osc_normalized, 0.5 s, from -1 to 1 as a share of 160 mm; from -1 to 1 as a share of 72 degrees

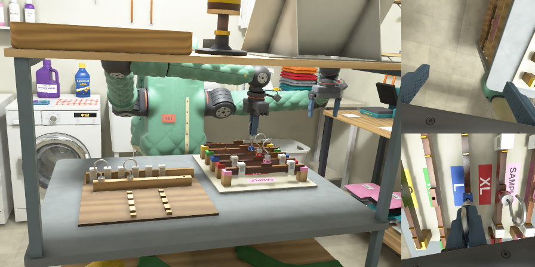R 613 204 163, 0 0 -100, 98 18 0, 4. L 516 565 208, 0 0 -100, 0 -100 0, 110. Base. Camera 1830 -345 500, -93 26 -26, 26 97 5

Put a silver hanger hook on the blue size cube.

[-0.002, -0.004, -0.073, 0.007, -0.004, 0.007, 1.00, 0.000, 0.000, 0.000, 0.000, 0.000, 0.000, -1.00, 0.000, 0.000, 0.000]
